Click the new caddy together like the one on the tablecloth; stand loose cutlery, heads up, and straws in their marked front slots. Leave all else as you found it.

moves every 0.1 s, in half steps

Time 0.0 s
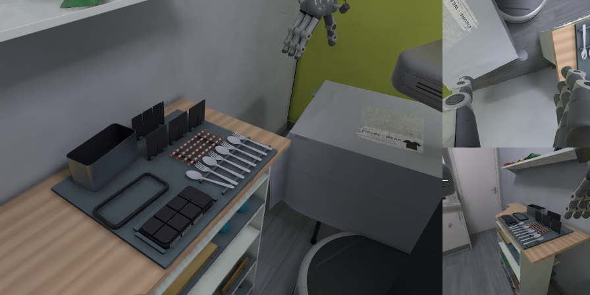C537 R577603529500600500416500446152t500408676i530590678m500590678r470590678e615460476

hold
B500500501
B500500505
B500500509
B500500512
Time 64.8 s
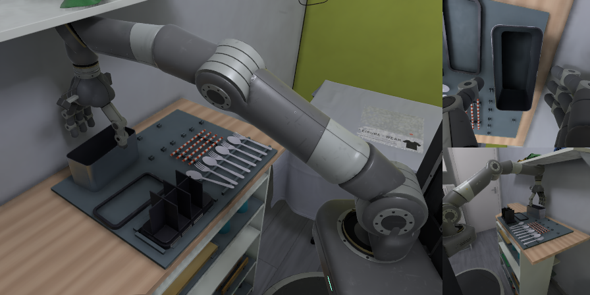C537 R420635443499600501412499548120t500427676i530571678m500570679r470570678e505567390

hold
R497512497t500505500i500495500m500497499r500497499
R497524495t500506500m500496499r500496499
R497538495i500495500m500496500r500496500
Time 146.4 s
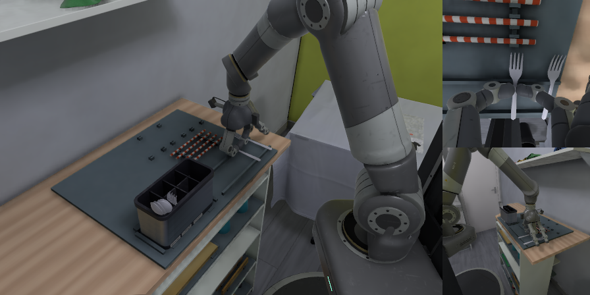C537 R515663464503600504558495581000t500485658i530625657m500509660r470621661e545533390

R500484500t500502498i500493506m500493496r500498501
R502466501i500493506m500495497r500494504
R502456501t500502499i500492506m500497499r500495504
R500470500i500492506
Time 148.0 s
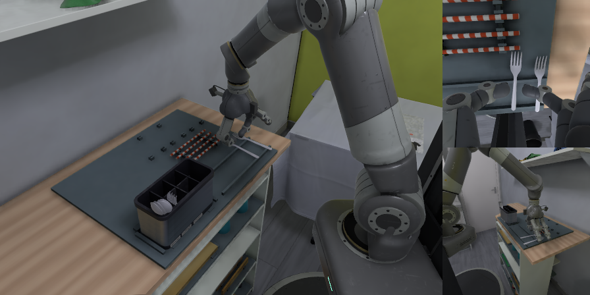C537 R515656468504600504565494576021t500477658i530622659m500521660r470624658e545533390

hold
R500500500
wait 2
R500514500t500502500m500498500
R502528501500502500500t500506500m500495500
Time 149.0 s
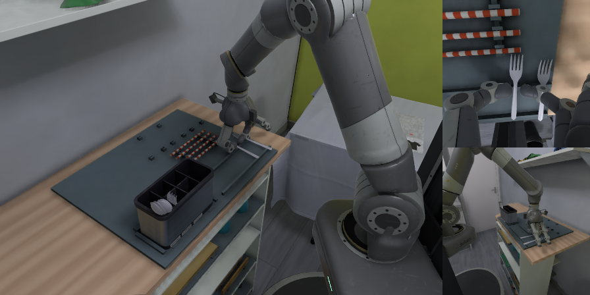C537 R515663468504600504566494575011t500481658i530623658m500516660r470624657e542535392

R500502500t500503500m500495500
Rt500503500m500495500
Rt500504500m500495500
Rt500504500m500495500
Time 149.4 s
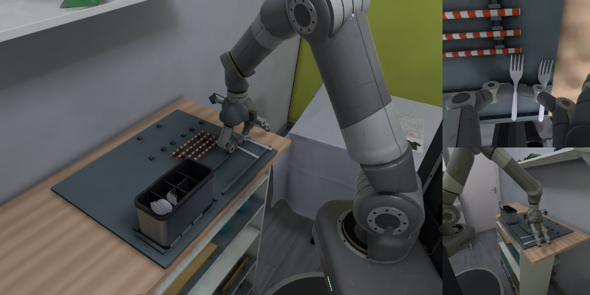C537 R515663468504600504566494575002t500484658i530623658m500510660r470624657e542535392

R500494500t500504500
R500484500t500499500m500499499
R500466500t500501499i500500499m500496497r500498502
R500456500t500503497i500496503m500493495r500493506
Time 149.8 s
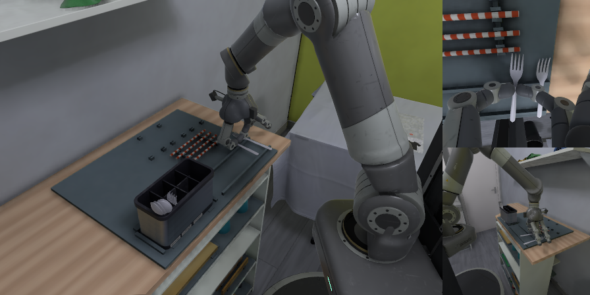C537 R515659468504600504566494575000t500485658i530623659m500509660r470624657e544534391

R500468500t500504497i500492506m500492496
Ri500492506m500493496r500492506
R500500500t500505497i500495504m500492496r500492506
Ri500498501r500492506
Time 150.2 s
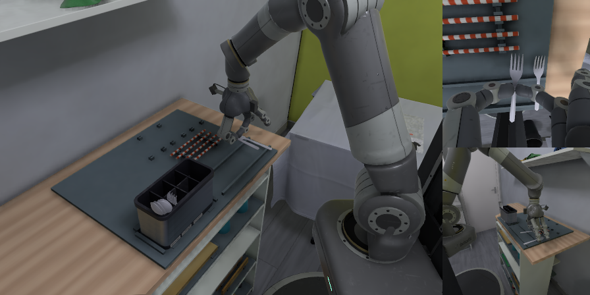C537 R515655468504600504566494575000t500485658i530609670m500508660r470615664e546533389

R500498500499498502500r500492505
R498492499495492506500i500499500r500492505
R501484496491486511500i500495503r500492505
R501472493486476517500i500493504r500492505
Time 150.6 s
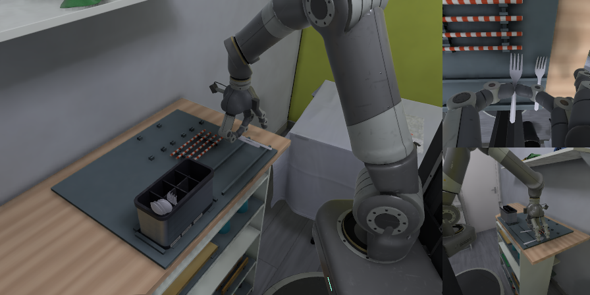C537 R515653468499600501561500579000t500485658i530608670m500508660r470606671e548532390

R501462490479468525500i500493504r500492505
R500460487477464528500
R499462486477462528500i500496502
R494464482477462528500
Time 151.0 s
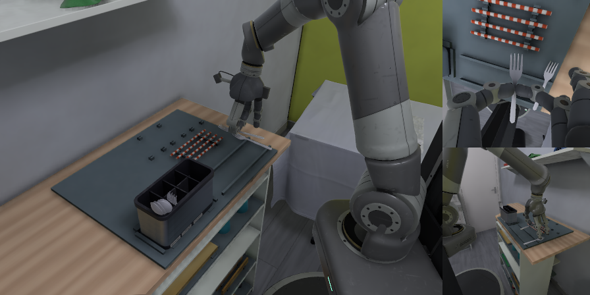C537 R514645465482597483536523591000t500485658i530601674m500508660r470598675e555530395

R495466478477464530500
R493462465480466530500t500506496i500497501m500493496r500500499
R487458453486470530500
R480456434490474534500
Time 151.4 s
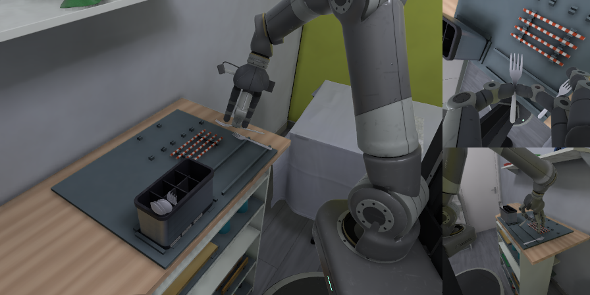C537 R512636457469588463504540592000t500485658i530597675m500508660r470597675e559530398

R476458420492474535500i500497501r500497501
R475462411493476533500
R472466409493476533500
R470468408493476533500
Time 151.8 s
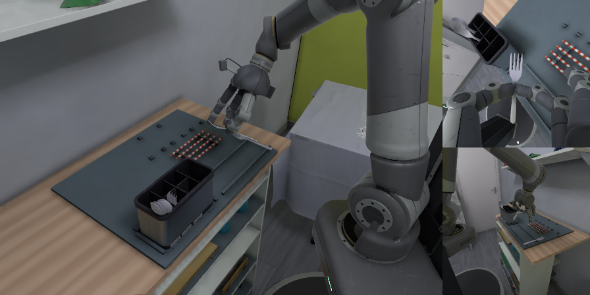C537 R506627437455576452476541588000t500485658i530595676m500508660r470595676e568526390

R470468408493476533500
R470470408493476533500
R469470409493476533500
R468472411493476533500
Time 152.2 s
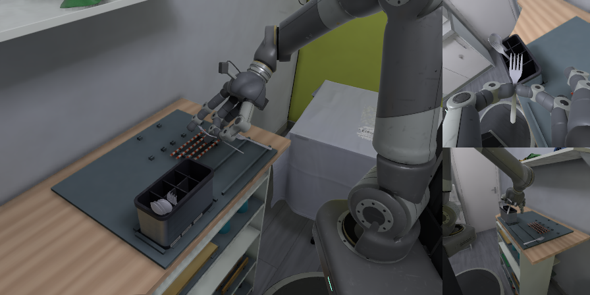C537 R499620417447561441450535580000t500485658i530594676m500508660r470595676e573524384

R465476411495476535500
R461480418498476537500
R458486423501478540500
R455492429504480545500
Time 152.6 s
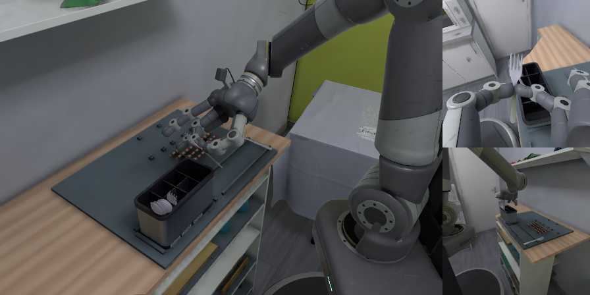C537 R490614398444545430429518568000t500485658i530594676m500508660r470595676e573524381

R452496436507482548500
R452502442508484546500
R456512450509486542500
R466528466508490530500
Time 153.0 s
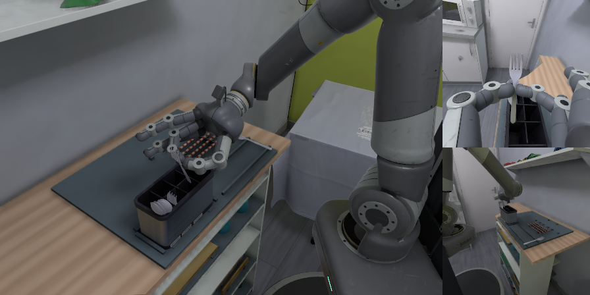C537 R480614385441529425420486558000t500485658i530594676m500508660r470595676e568525384

R477542484503494518500
R490554499
R498560506
R499554507500500500500
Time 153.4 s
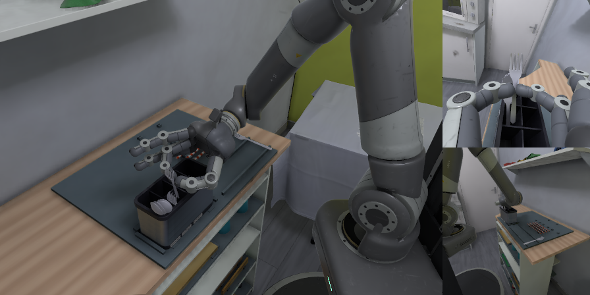C537 R477625384441525424420479556000t500485658i530594676m500508660r470595676e557529392

R499546507
R501532506
R502518504
R502508501
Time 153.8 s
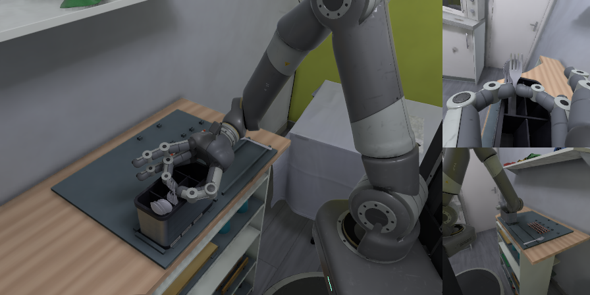C537 R477633385441525424420478555000t500485658i530594676m500508660r470595676e552532397

hold
hold
hold
Rt500503498m500496498
R502498504501500498500t500499500m500499500
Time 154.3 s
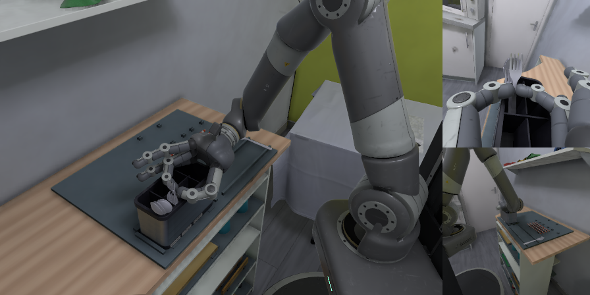C537 R477633385441525424420479555000t500485658i530594676m500508660r470595676e551532397

R508494512501502493500t500498500m500502500
R517490520498506483500t500497500m500503500
R526484535497510472500t500495500i500504498m500507500r500504498
R534478549500512463500t500490500i500515492m500513500r500515492
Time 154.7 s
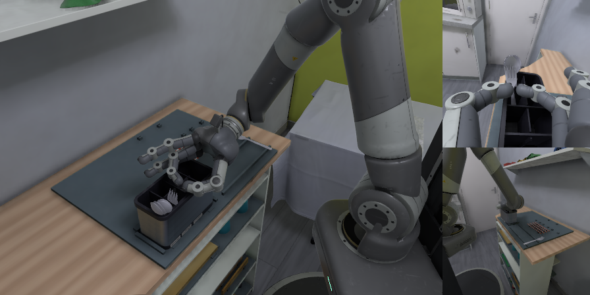C537 R480631390441532426420489559005t500483658i530595676m500511660r470595676e556530393

R538480560501518459500t500493500i500520489r500520489
R537484568503522456500i500520488r500520488
R535488571506524455500i500516488r500515489
R532488574506524455500i500511491r500510492
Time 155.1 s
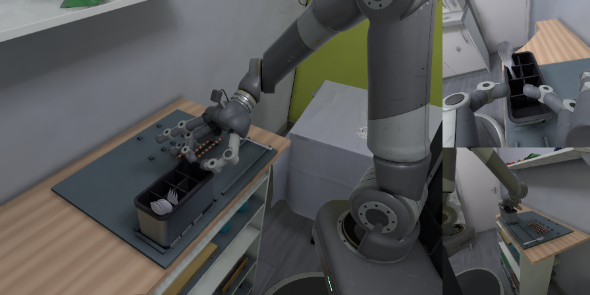C537 R489628405444553436431513571023t500476658i530617663m500522660r470618663e567526386

R532488574506524455500i500507494r500507494
R532490574506526455500
R533494572506526455500
R533498572506524455500i500501499
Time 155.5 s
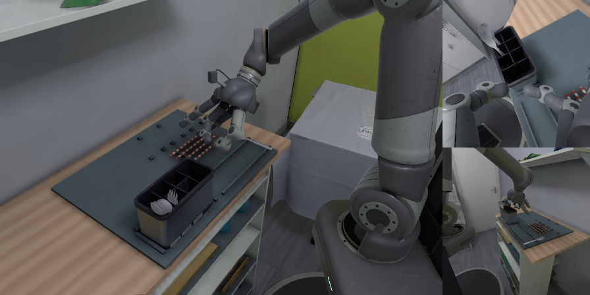C537 R497626421454573449455530584024t500476658i530624657m500522660r470624658e570525384

R534506575508526460500
R535516576510528464500
R540526577511532468500
R540534580514534470500
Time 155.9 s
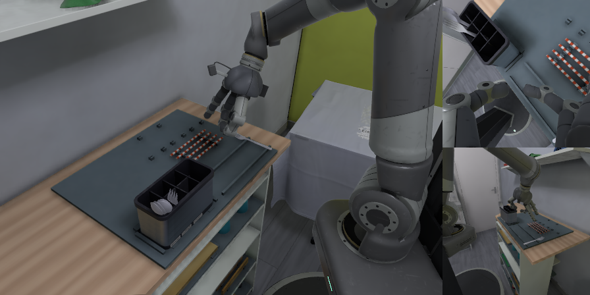C537 R505629439467587463484534593024t500476658i530625657m500522661r470624657e568525386

R541540579516534472500
R540544580516534474500
R541546581516534474500
R541546579515534473500
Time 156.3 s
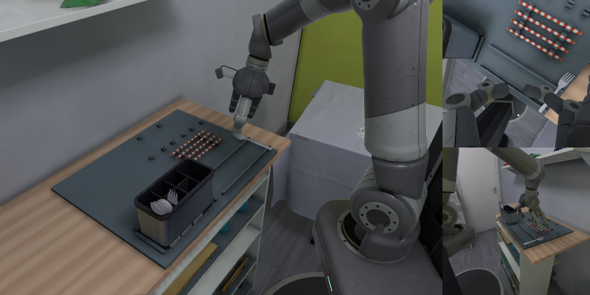C537 R515639457478595480516524596024t500476658i530625657m500522661r470624657e563527390

R540548577516534472500
R538550576517534473500
R531552563518536476500
R522552545519534477500
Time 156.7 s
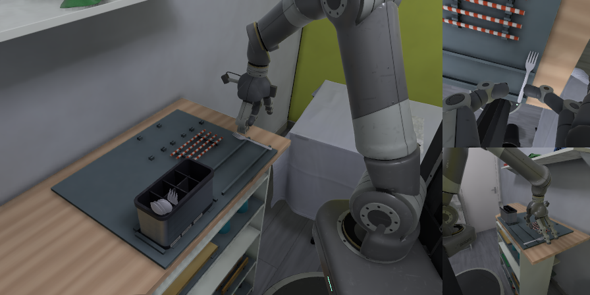C537 R523649474494600495545507589024t500476658i530625657m500522661r470624657e554531396

R509544523517526483500
R502530507512516489500
R502516501507508495500
hold
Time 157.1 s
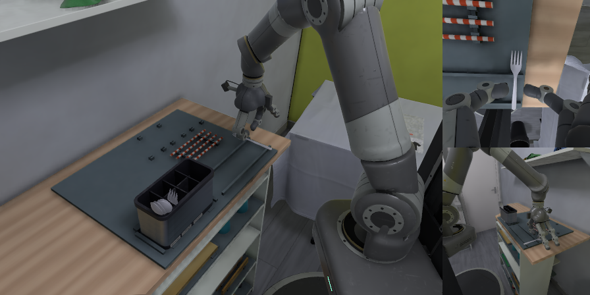C537 R525656477502600504558495582024t500476658i530625657m500522661r470624657e548533395

hold
hold
R500514500t500505500m500494500
R500528500
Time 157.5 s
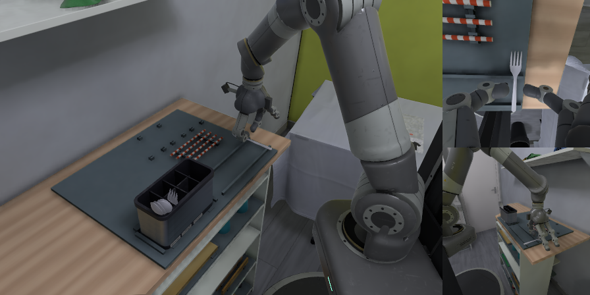C537 R525659477503600504558495582020t500477658i530625657m500520661r470624657e547534396

R500530500
R500524500t500504500m500494500
R501514498t500503500m500494500
R500506500t500503500m500494500
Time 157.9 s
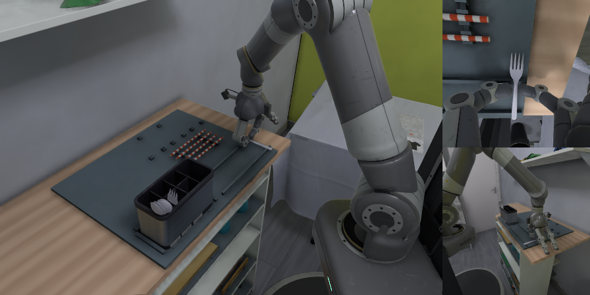C537 R525663477502600504557495582008t500482658i530625657m500513661r470624657e545535398

R500502500t500504500m500494500
Rt500504500m500494500
Rt500504500
R500500500t500504500
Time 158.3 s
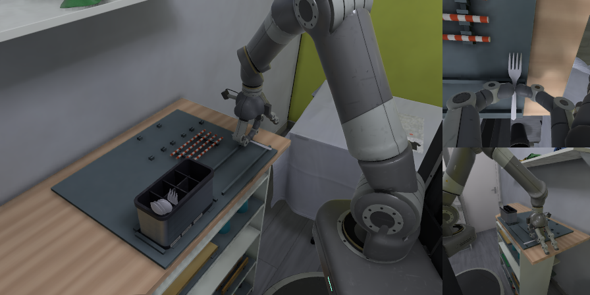C537 R525663477502600504557495582000t500485658i530625657m500508661r470624657e545535398

R500494500t500500499i500499501m500498498
R500484500t500502498i500496504m500495496r500497502
R500468500i500493506m500494496r500494505
R500456500t500503498i500493506m500493496r500493506
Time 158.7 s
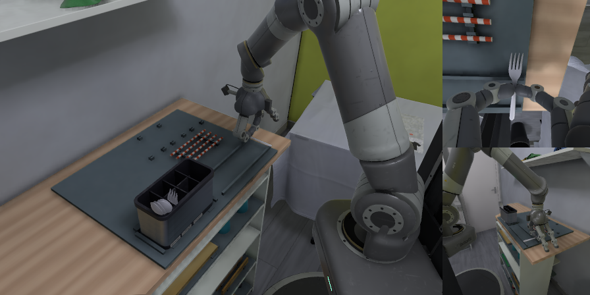C537 R525658477502600504558495582000t500485658i530620661m500508660r470620660e547534396

R500468500t500504498i500492506m500492496r500492506
Ri500492506r500492506
Rt500505498i500492506m500491495r500492506
Ri500492505r500492505
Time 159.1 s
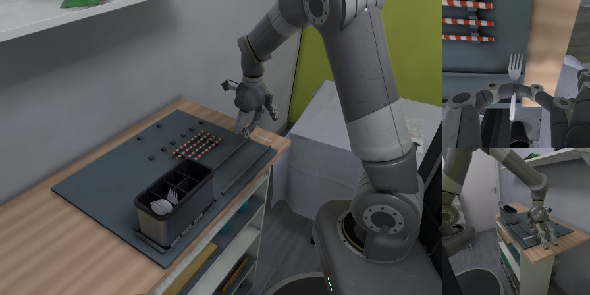C537 R525655477502600504558495582000t500485658i530611668m500507661r470612667e548533395

R501498498498498499500i500492505r500492505
R500492497496492505500i500492505r500492505
R498484496492486509500i500492505r500492505
R499472492486478517500
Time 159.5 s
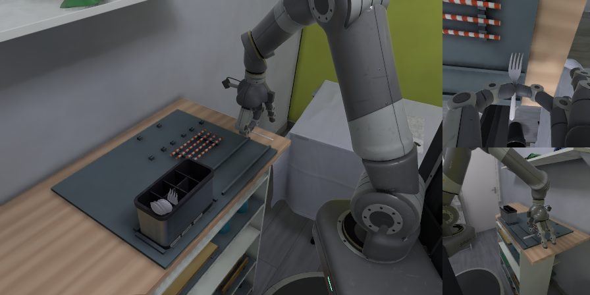C537 R525653476498600500551501586000t500486658i530602673m500507661r470602673e550532395

R496462489479470525500
R496460486477466528500
R494462482477464528500
R493464481477464528500
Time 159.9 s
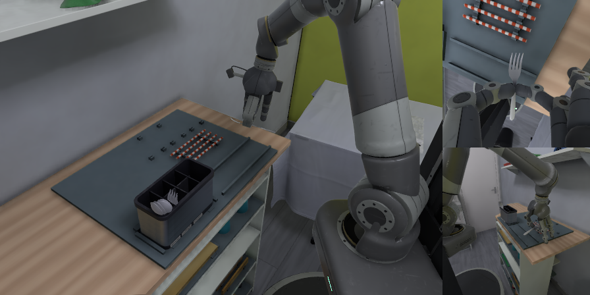C537 R523644472480596480524524594000t500486658i530600675m500507661r470599675e557531400

R491464477477466528500
R488462464480468527500
R481460451485472527500
R474460434490476528500
